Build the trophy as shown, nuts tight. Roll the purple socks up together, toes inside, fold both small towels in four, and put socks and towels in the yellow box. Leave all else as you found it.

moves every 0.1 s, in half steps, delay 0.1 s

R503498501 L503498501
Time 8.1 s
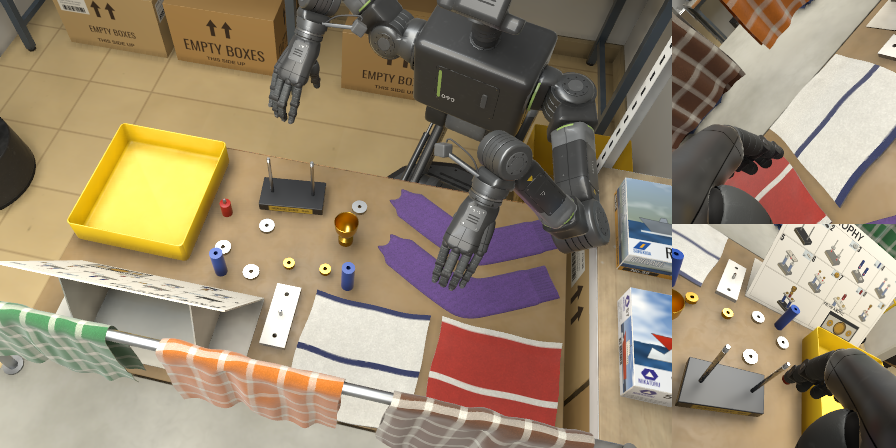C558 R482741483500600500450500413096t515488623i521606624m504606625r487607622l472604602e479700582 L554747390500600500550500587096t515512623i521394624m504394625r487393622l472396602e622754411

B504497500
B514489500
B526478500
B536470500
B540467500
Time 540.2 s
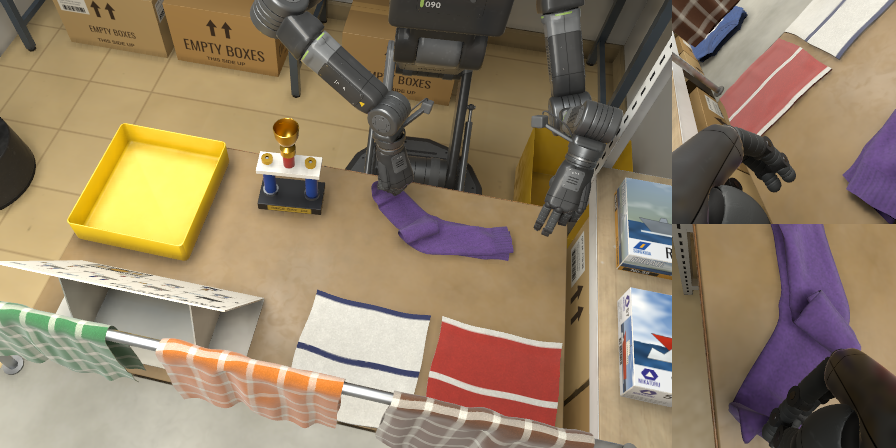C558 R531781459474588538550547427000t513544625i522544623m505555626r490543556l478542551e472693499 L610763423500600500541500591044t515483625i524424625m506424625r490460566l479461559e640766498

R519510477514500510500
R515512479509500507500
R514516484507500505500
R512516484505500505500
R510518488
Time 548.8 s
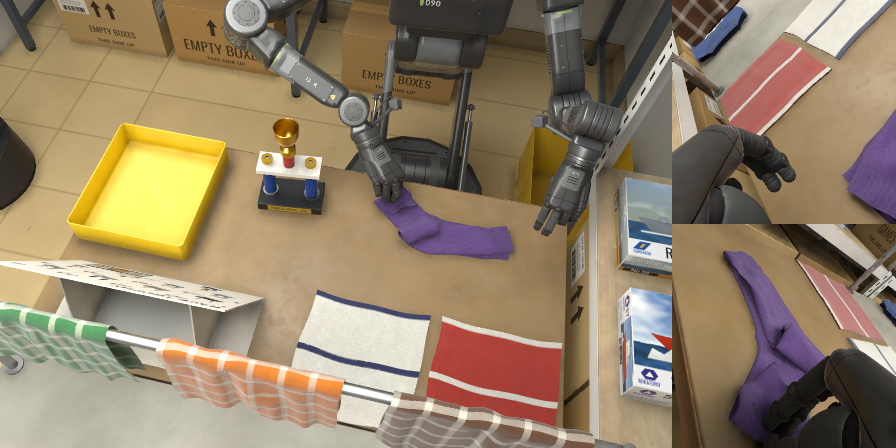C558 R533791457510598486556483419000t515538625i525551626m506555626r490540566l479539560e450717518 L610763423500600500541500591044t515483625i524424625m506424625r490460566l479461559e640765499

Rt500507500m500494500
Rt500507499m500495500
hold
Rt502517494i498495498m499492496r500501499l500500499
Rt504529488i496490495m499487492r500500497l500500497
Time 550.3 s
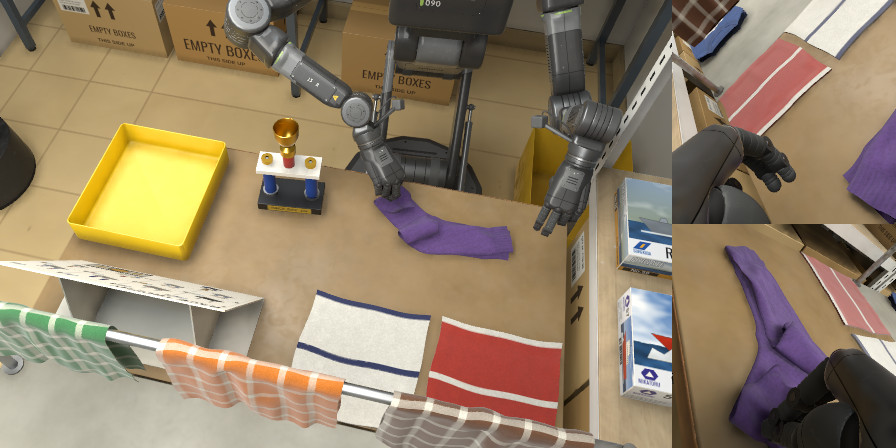C558 R533789456506600492557490418000t515547624i524546624m506547624r491541558l479541552e452713515 L610763423500600500541500591044t515483625i524424625m506424625r490460566l479461559e640765499

R509470492521500515500r499501499
R510468488523500517500l500501499
R510470486523500517500r500501499
R511476490516500512500r500502499e538456474
Rt500496500i500505501m500503501r500500503l501499503
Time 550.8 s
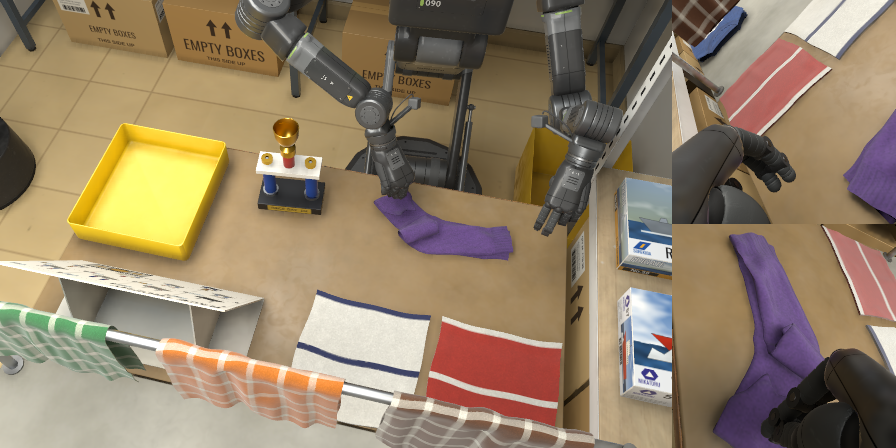C558 R534783454492599510556513418000t515547624i524546624m506547624r490542556l478542551e462699506 L610763423500600500541500591044t515483625i524424625m506424625r490460566l479461559e640765499

R500496502502500502500r500498506l501498505
Rr500498507l501498506
Rt501510495i499496498m499495497r500501500l500499500
Rt502509496i499496499r500500497l500500498
Rt501501499i500500501m500499500r500500497
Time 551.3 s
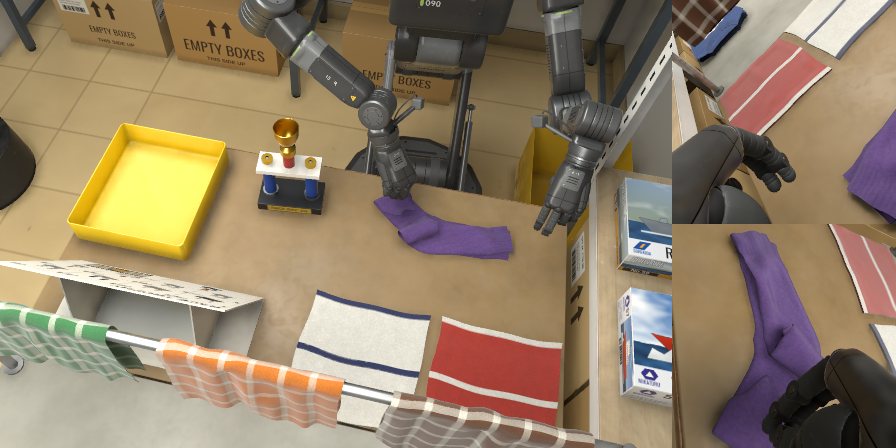C558 R535782454491599512556515419000t515548623i524548624m505550625r490542561l479540555e464696504 L610763423500600500541500591044t515483625i524424625m506424625r490460566l479461559e640766499

R500500502498500498500t501497500i501502501m499501501r500500499
R499504504493500495500t500490501i503508502m500508502r500500502l501500502
R497510505489500494500t500481501i502518502m499514502r500498503l500500502
R495512507486500490500t499478500i501518501m499516501r500499506l500499505
R497514507486500488500t500485500i500514500m501514500
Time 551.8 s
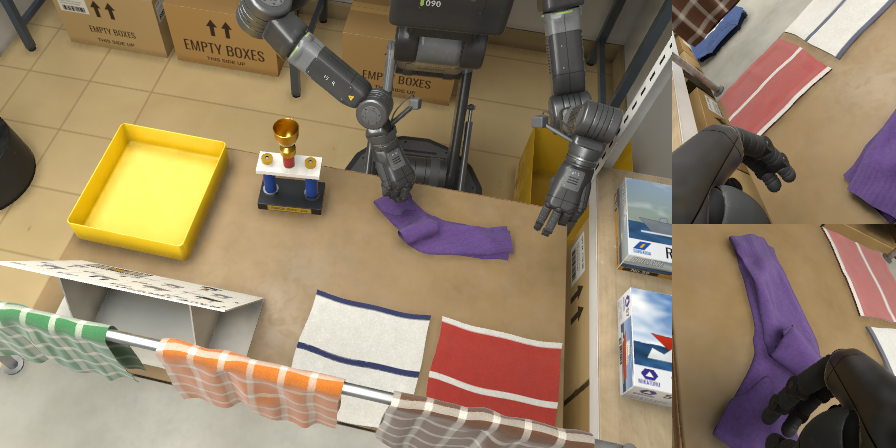C558 R535784454494600507557509418011t515534624i527560627m504560627r490540562l479540556e463698505 L610763423500600500541500591044t515483625i524424625m506424625r490460566l479461559e640766499

R497516507486500488500i499507499
R497516507486500490500i498502499m502504500
R497516507489500494500r500500501
R499516504491500495500t500501501m500499500
R500514502m500499499
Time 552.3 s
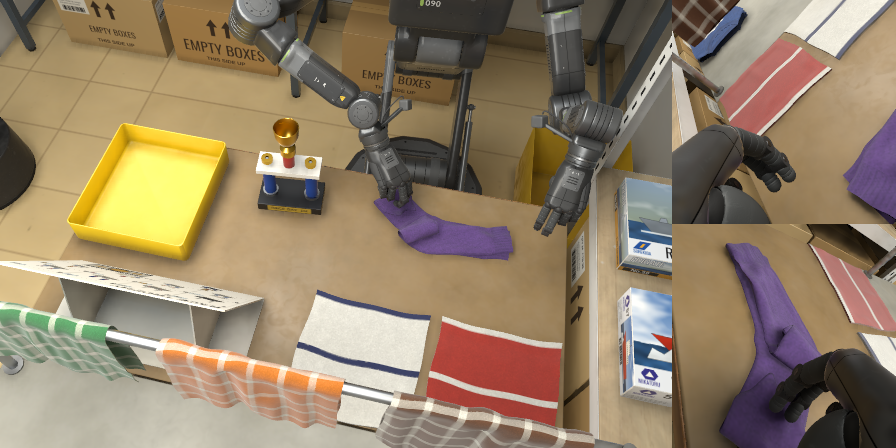C558 R534788455502600497557496418032t515523623i525570626m506570626r490540566l478539559e456706510 L610763423500600500541500591044t515483625i524424625m506424625r490460566l479461559e640766499

R500514502i499499500m501499499
R500510502e502502498
R500506502
hold
hold
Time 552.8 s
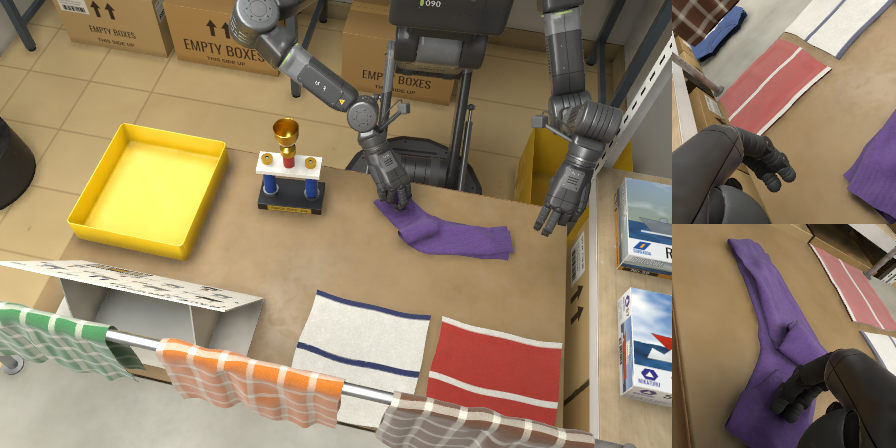C558 R534791455503600495557494418029t515524624i524569626m507569625r490540566l478539559e456709510 L610763423500600500541500591044t515483625i524424625m506424625r490460566l479461559e640766499

R502500500t500501500i500497499m500498500
R502500500498500498500t500505500i500493500m500495500
R502498498i500494500
R502498500t500505500i500495500m500495500
R502500498t500504500i500493500m500495500
R504500497t500504500m500495500
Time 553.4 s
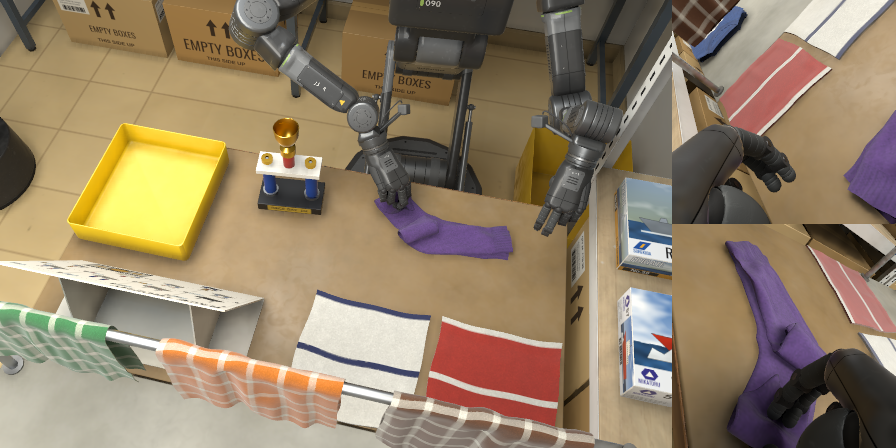C558 R535791454504600494557493418018t515530624i524562626m507563625r490540566l478539559e456710510 L610763423500600500541500591044t515483625i524424625m506424625r490460566l479461559e640766499

Rt500504500i500493500m500495500
R502500500t500505500i500492499m500495500
R502500498t500505500i500492499m500495500
Rt500505500i499493499m500495500
Rt500506500i499494499m500495500
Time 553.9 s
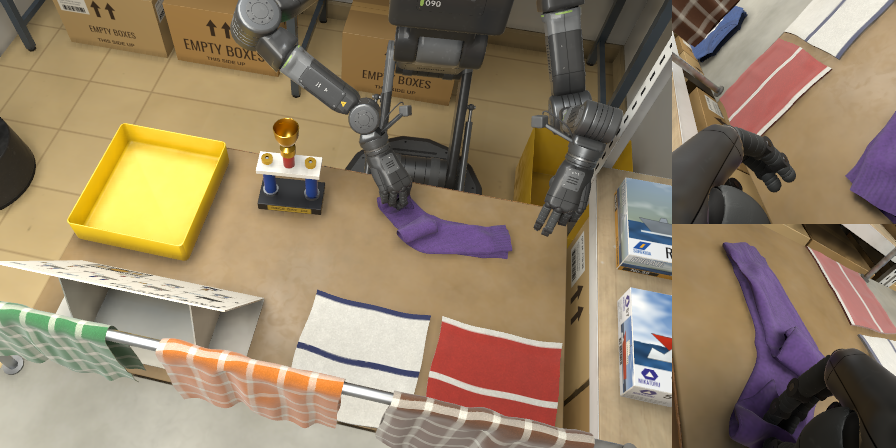C558 R535791453504600494557493418004t515535625i524552626m507556625r490540566l478539559e457710510 L610763423500600500541500591044t515483625i524424625m506424625r490460566l479461559e640766499

Rt500507500i499495499m500494500
Rt500509499m500494500
R500502502t500506498i499497499
Rt501519494i497492497m499493496r500500499
Rt503531487i495486494m498488492r500500497l501501498
Rt505539481i494482491m497484489
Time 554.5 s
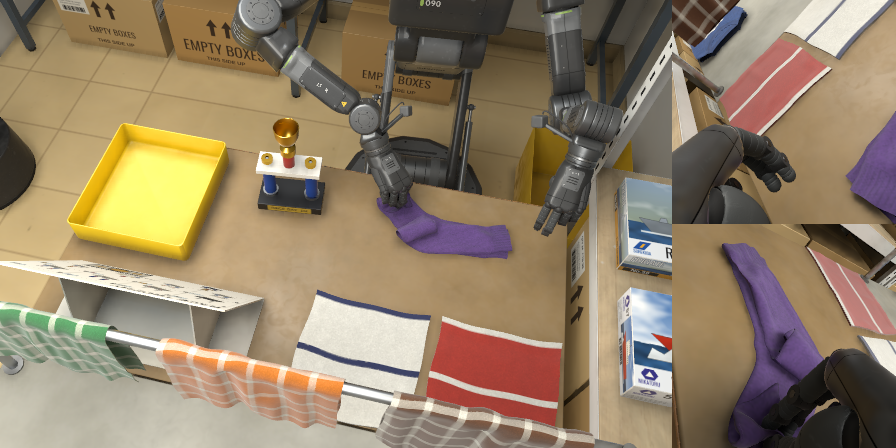C558 R536791453504600494557493418000t515537626i524550626m507551626r490540566l478539559e457710509 L610763423500600500541500591044t515483625i524424625m506424625r490460566l479461559e640766499

Rm497484490r500500497l501501497
Rr500500497
Rr500500497l500500498
Ri494483492r500500497l500500498
Rr500500497l500500498
R498498502502500502500l500501498
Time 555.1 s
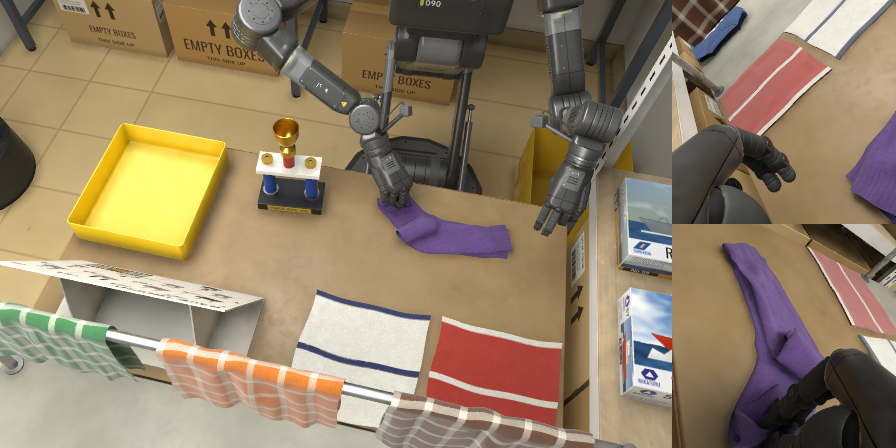C558 R536791453504600494557493418000t515538625i524549625m507551625r490540560l479540554e457710509 L610763423500600500541500591044t515483625i524424625m506424625r490460566l479461559e640766499

R500494502505500503500r500501497l500501498
R500486500507500505500l500501498
R504478497511500508500
R503474495514500510500r499501499l500501499
R504474497513500508500
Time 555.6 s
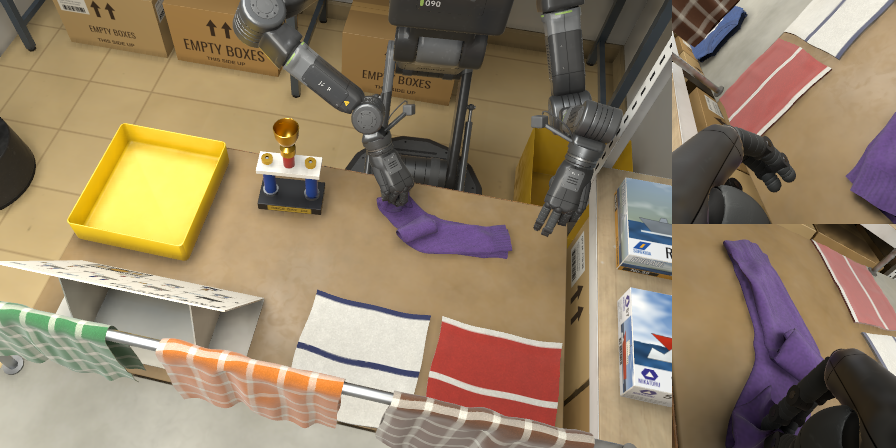C558 R536788452500600500557500418000t515538625i524549625m507551625r490541557l478541551e460705507 L610763423500600500541500591044t515483625i524424625m506424625r490460566l479461559e640766499

R502478500509500507500r500502499e522462486
R502484500507500505500
R500490502
R500496502502500502500
R500496502
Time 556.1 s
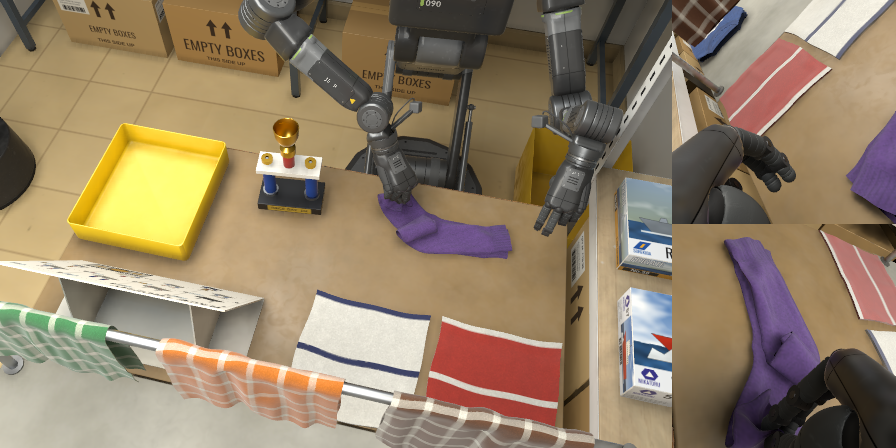C558 R536785452495600507557509418000t515538625i524549625m507551625r490543556l478542551e464697504 L610763423500600500541500591044t515483625i524424625m506424625r490460566l479461559e640766499

hold
hold
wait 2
R500496500505500503500
R502494498509500507500
R505490493516500512500
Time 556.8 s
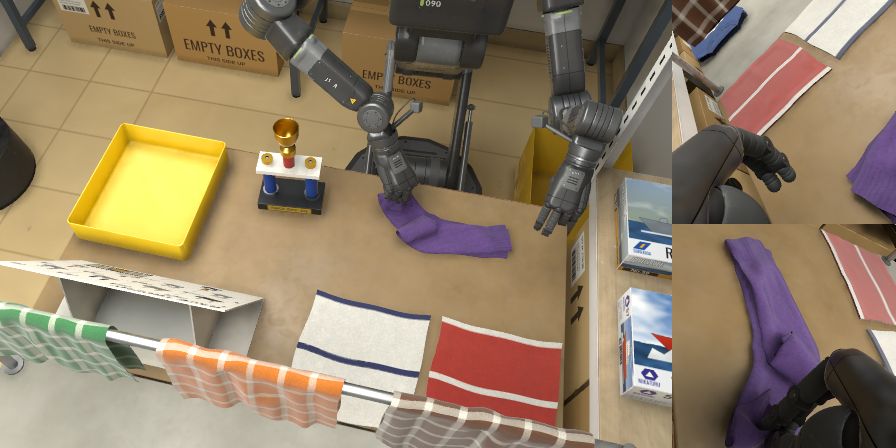C558 R536785452494599508557510418000t515538625i524549625m507550625r490543556l478542551e465696504 L610763423500600500541500591044t515483625i524424625m506424625r490460566l479461559e640766499

R509490491521500515500
R510488488523500517500
R510490488523500517500
R510494488523500517500
R510500486523500519500
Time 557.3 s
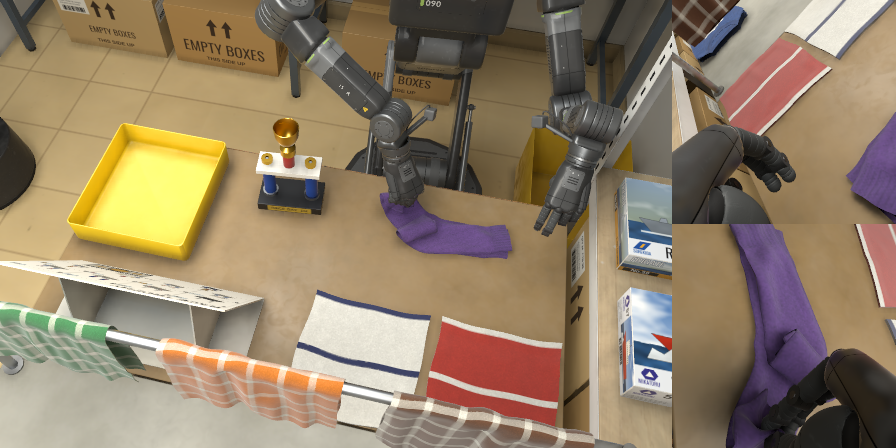C558 R537782450483595525554531422000t515538625i524549625m507550625r490543556l478542551e475693498 L611763422500600500541500591044t515483625i524424625m506424625r490460566l479461559e640766499

R512500484523500517500
R514502484523500517500
R514506484521500515500
R514508484518500513500e555540479
R512512484516500512500
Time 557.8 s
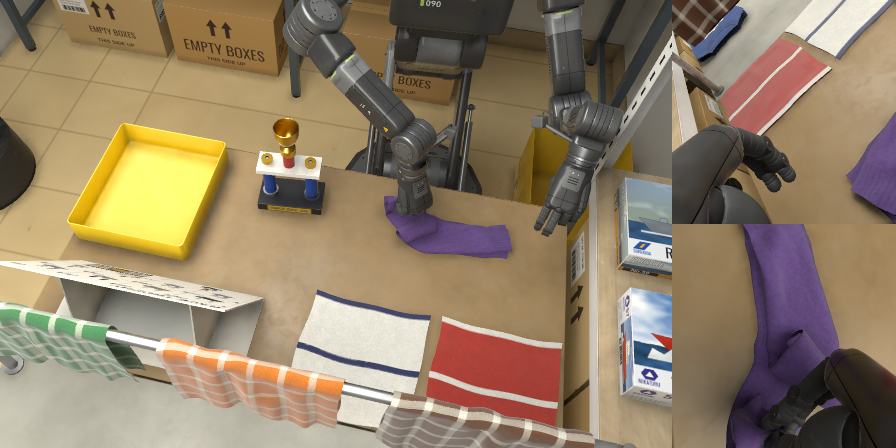C558 R540783446470585543548553430000t515538625i524549625m507550625r490543556l478542551e489698491 L611763422500600500541500591044t515483625i524424625m506424625r490460566l479461559e640766499

R510512484514500510500
R508510487509500507500
R507506491507500505500
R504504497
hold
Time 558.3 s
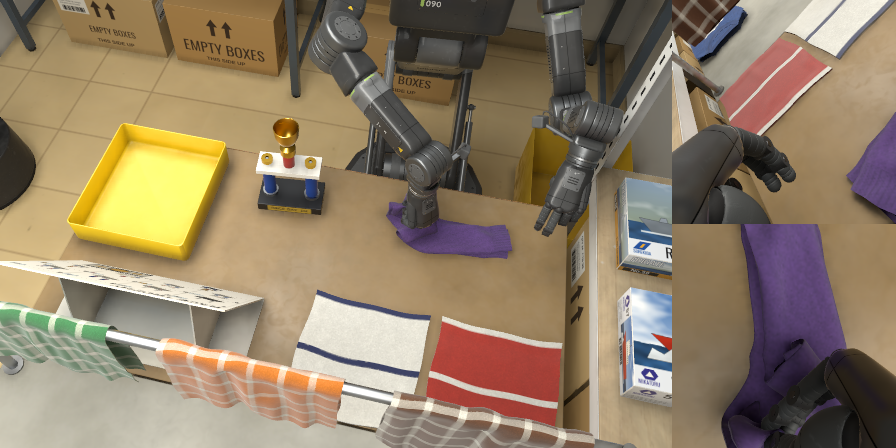C558 R542786443464577553544564437000t515538625i524549625m507550625r490543556l478542551e501705488 L611763422500600500541500591044t515483625i524424625m506424625r490460566l479461559e640766499

hold
hold
R503496495
R507496491500500502500
R512498484502500502500
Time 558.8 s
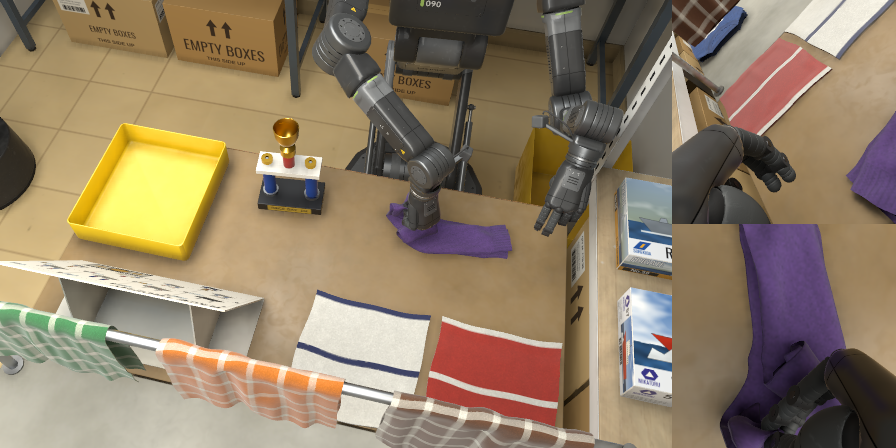C558 R543786442463577553544564437000t515538625i524549625m507550625r490543556l478542551e502706488 L611763423500600500541500591044t515483625i524424625m506424625r490460566l479461559e640766499

R513498482
R515496479
R515496479
R513498482
R512498484500500500500e539526502
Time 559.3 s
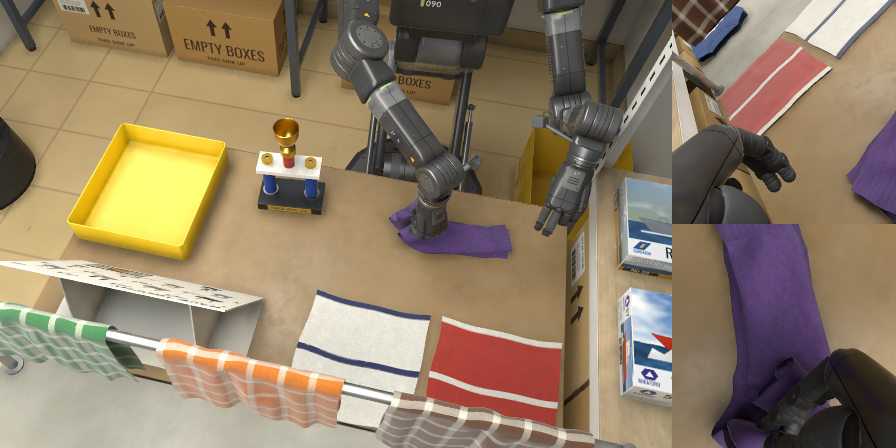C558 R547785437463576554543565438000t515538625i524549625m507550625r490543556l478542551e511710487 L611763422500600500541500591044t515483625i524424625m506424625r490460566l479461559e640766499

R508496489e533522501
R505498493e526520500
hold
R500498500
hold
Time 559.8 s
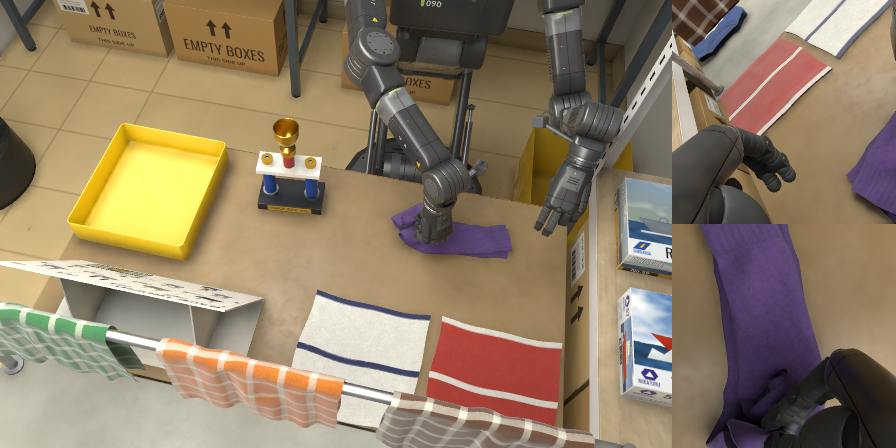C558 R549785434463575554543566438000t515538625i524549625m507550625r490543556l478542551e517714487 L611763423500600500541500591044t515483625i524424625m506424625r490460566l479461559e640766499

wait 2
R504496497
R505496493
R509494491
R507494493498500498500
R504496497
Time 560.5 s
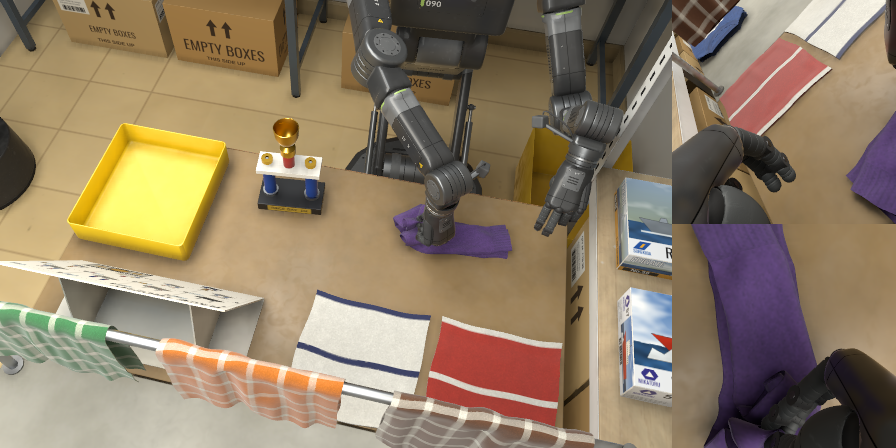C558 R550785432463575554543566438000t515538625i524549625m507550625r490543556l478542551e522715488 L611763423500600500541500591044t515483625i524424625m506424625r490460566l479461559e640766499

R498498500
hold
hold
hold
R500498500491500495500t504533484i495486493m498487492r499500501e459502498
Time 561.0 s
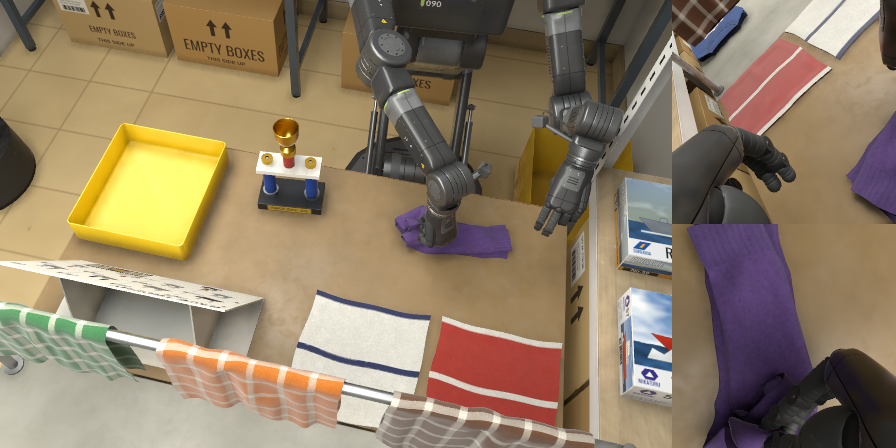C558 R550785431463576553543565437000t515538625i524549625m507550625r490543556l478542551e523716488 L611763423500600500541500591044t515483625i524424625m506424625r490460566l479461559e640766499

R500496498482500489500t502517493i498497498m499498497r500499504l500500502
R499496496475500482500t501498498i500510501m500510500r500498508l501497505
R502496498473500480500t500490499i500514500m500513500r500499506l501497507
R503496495473502480500t500488500i500516501m500513501r500499503
R505494493473502480500i500509499m500507500r500500502l500500504
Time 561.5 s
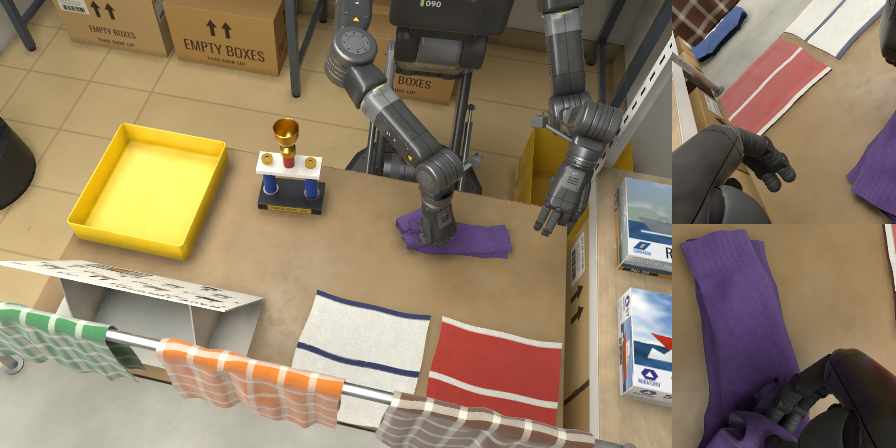C558 R551785429472588539550547428012t515534624i524560626m507561625r490541563l479539557e507714487 L610763423500600500541500591044t515483625i524424625m506424625r490460566l479461559e640766499

R507494491470500478500t500497500i500502499m500502500r500500502l500500502
R509494491470500478500r500500502
R508494489473500480500t500501500i500499500
R510496488475500482500r500499501
R510496486477500483500
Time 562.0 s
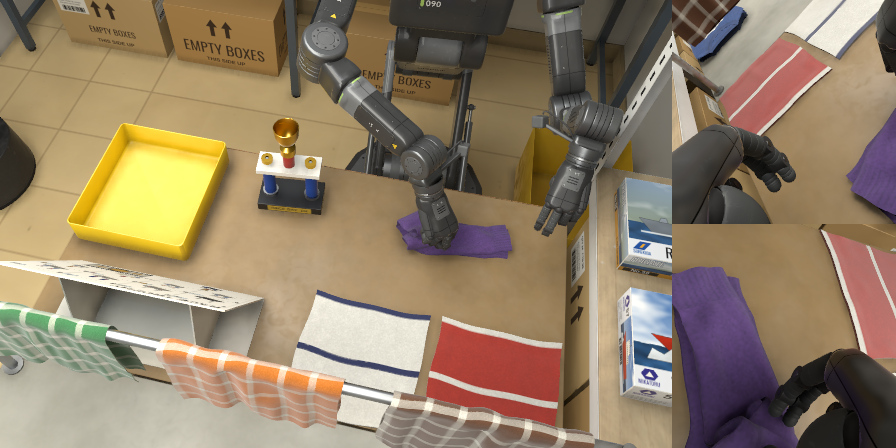C558 R554785425488598516555520419022t515528624i524565625m506565625r490541565l479539560e492713490 L611763423500600500541500591044t515483625i524424625m506424625r490460566l479461559e640766499

R510496486479500483500
R510494486479500485500
R508492489479500485500
R507486493482500489500
R501480496484500490500
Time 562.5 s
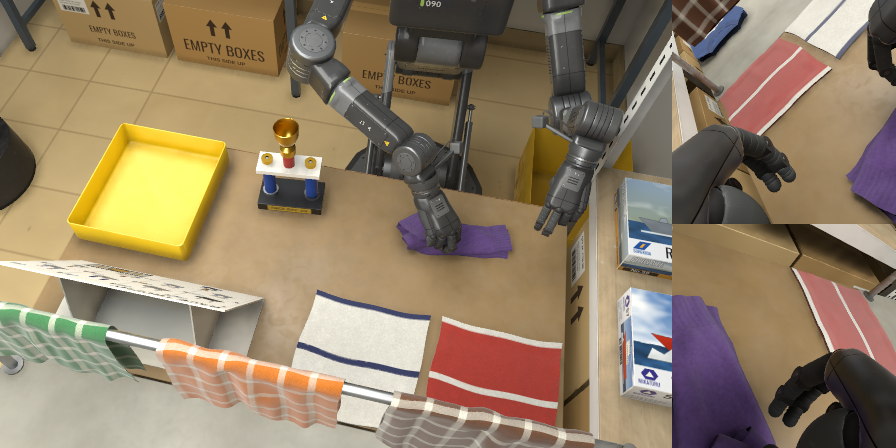C558 R557784421502600498557497418021t515529624i524565625m506565625r490540566l479539560e486716492 L611763423500600500541500591044t515483625i524424625m506424625r490460566l479461559e640766499

R498472500489500492500
R497470505491500493500
R497478507
hold
hold
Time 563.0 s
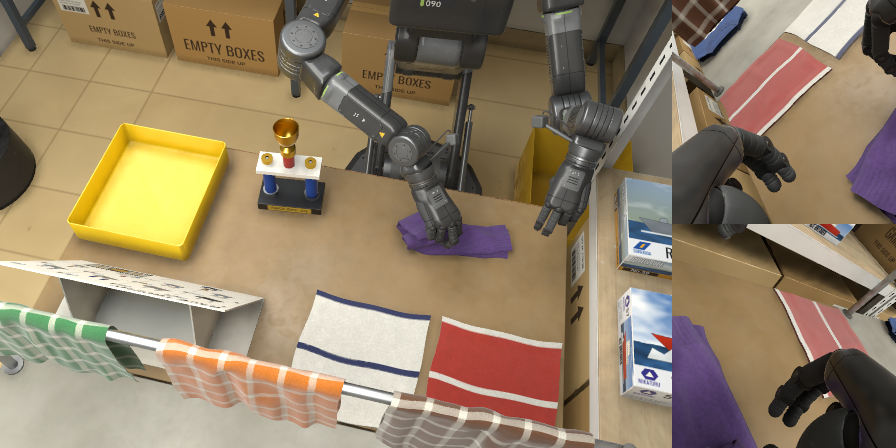C558 R558778421507599490556488418021t515529624i524565625m507565625r490540566l479539560e481715494 L610763423500600500541500591044t515483625i524424625m506424625r490460566l479461559e640766499

hold
R492496511t500494500i500506500m500506500
R484492525498500498500t500492500i500508500m500507500
R474486539i500506500m500506500
R467484548
R465488550
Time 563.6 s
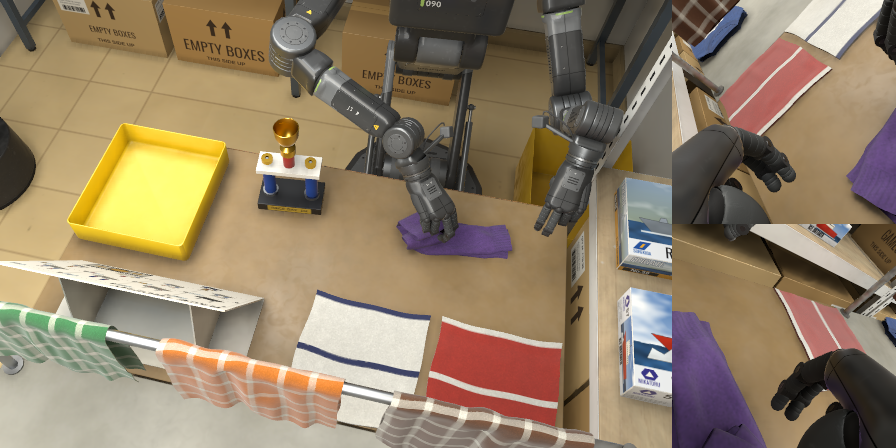C558 R554777426507599489556487418035t515522624i524572625m507572625r490540566l479539560e476715496 L611763423500600500541500591044t515483625i524424625m506424625r490460566l479461559e640766499

R465496550500500498500
R467506548
R469512545
R477510534
R485506523
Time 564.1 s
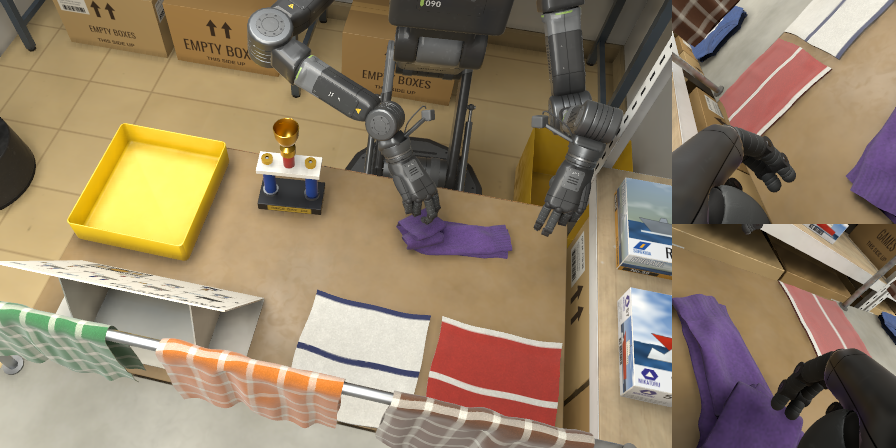C558 R546778437508599488556486418036t515521624i524572625m507572625r490540566l479539560e464716504 L610763423500600500541500591044t515483625i524424625m506424625r490460566l479461559e640766499

R494504513
hold
R500498502
hold
hold
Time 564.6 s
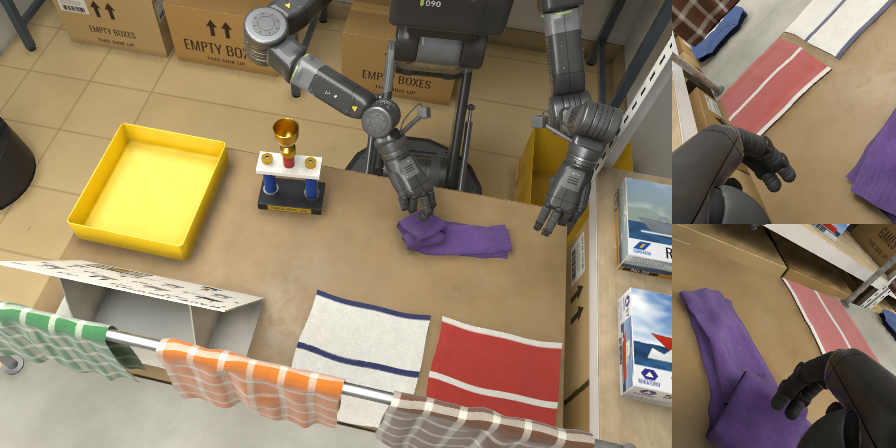C558 R545778439508599489556486418036t515521624i524572625m507572625r490540566l479539560e462716506 L610763423500600500541500591044t515483625i524424625m506424625r490460566l479461559e640766499

R496506503498500500500t501503500i500499500m500499500
R494516501t501508499i500497499m500497499r500500499l500500499
R492526501t500503500i500499500m500499500r500501500l501500500
R492532499498500498500t500499500r500500501
R492534501r500500501
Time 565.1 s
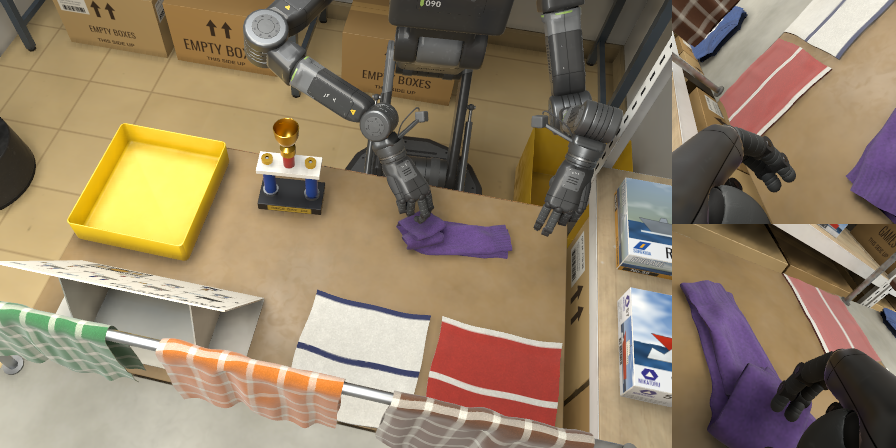C558 R544782439508599488556486418030t515526624i524571625m507571625r490540566l479539559e462718506 L610763423500600500541500591044t515483625i524424625m506424625r490460566l479461559e640766499

R494532501e502516502
R498526502
R500522502
R500516502
R500508502
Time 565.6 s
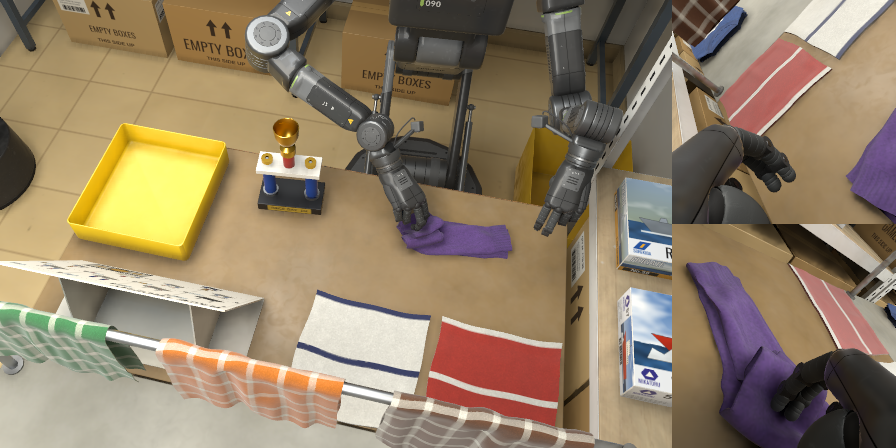C558 R543790439509599487556485418033t515523624i524571625m507571625r490540566l479539560e462723507 L610763423500600500541500591044t515483625i524424625m506424625r490460566l479461559e640766499

R500504502
hold
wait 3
R500500500t500504500i500496500m500496500
R502500498
R504500497t500504500i500496500m500496500
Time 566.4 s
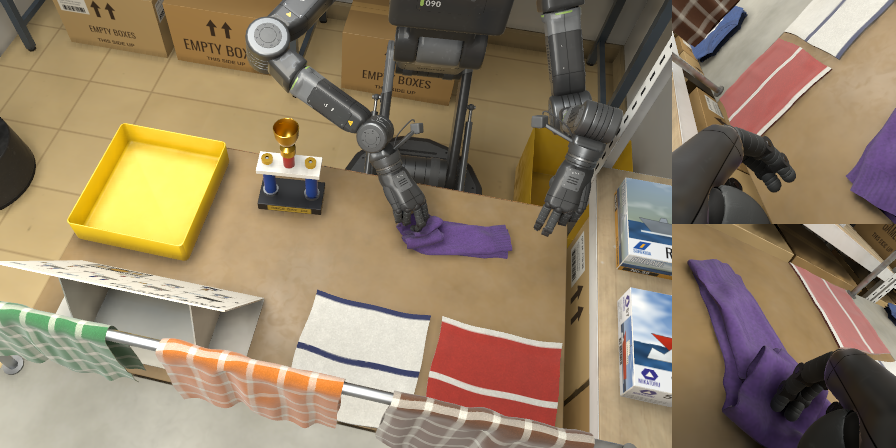C558 R543791439509599487556484419031t515524624i524570625m507570625r490540566l479539560e462724507 L610763423500600500541500591044t515483625i524424625m506424625r490460566l479461559e640766499

R504500497498500498500t500503500i500496500m500496500
R502500498t500503500i500496500m500496500
R502500498498500498500t500503500i500496500m500496500
R504500497t500503500i500496500m500496500
R504500497t500503500i500496500m500496501
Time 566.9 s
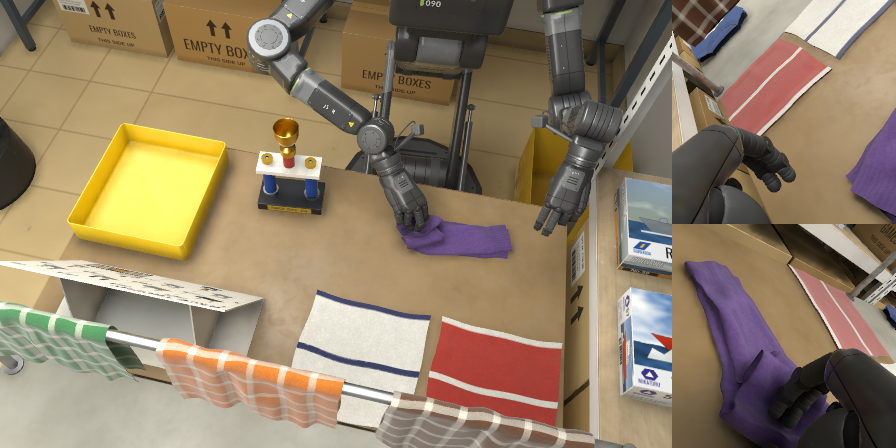C558 R544791438510599486556483419019t515529624i524563625m507563624r490540566l479539560e463724507 L610763423500600500541500591044t515483625i524424625m506424625r490460566l479461559e640766499

R504500497502500502500t500503500i500496500m500497501
R504498497t500503500i500496500m500496500
R502500498502500502500t500504500i500496500m500496500
R500500500i500496500m500496500
Rt499504500i500495500m500496501
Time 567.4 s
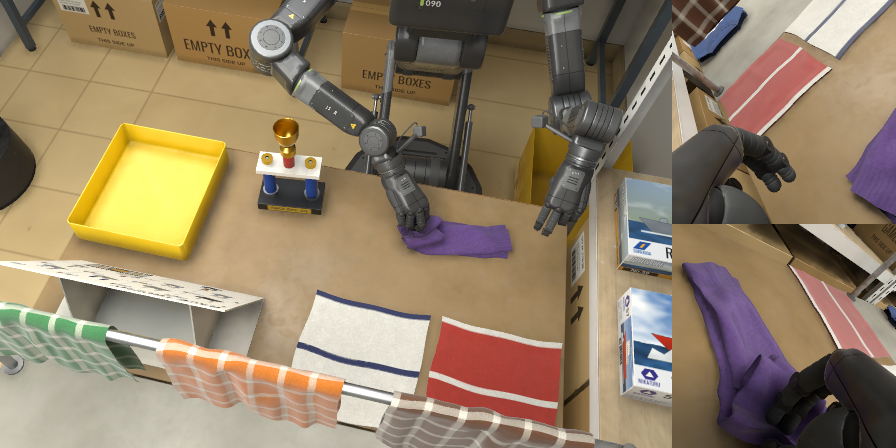C558 R545791436509599487556484419008t516534624i524557625m506557625r490540566l479539560e464724506 L610763423500600500541500591044t515483625i524424625m506424625r490460566l479461559e640766499

Rt499504500i500495500m500496501
Rt500505500i500495500m500495500
Rt500506500i500494499m500494500
Rt500507499i500494498m500494499
Rt501510497i499495498
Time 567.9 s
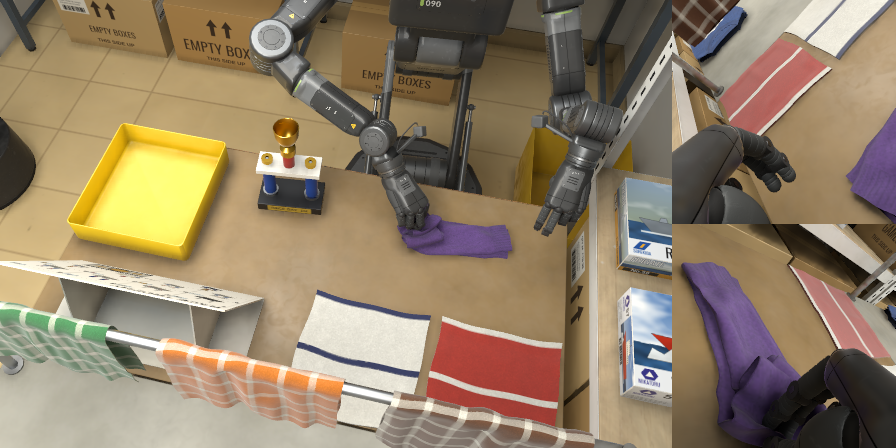C558 R545790436509599487556484419001t515536625i524552626m507552626r490540566l479539560e464724505 L610763423500600500541500591044t515483625i524424625m506424625r490460566l479461559e640766499

Rt502523491i496490496m498489494r500500497l500500498
Rt504534484i494485493m497484490l500500497
R499500504505500503500t504537482i494483492m497482489r500500497
R494496503509500507500r500500497l501500497
R491492506511500508500r500500497
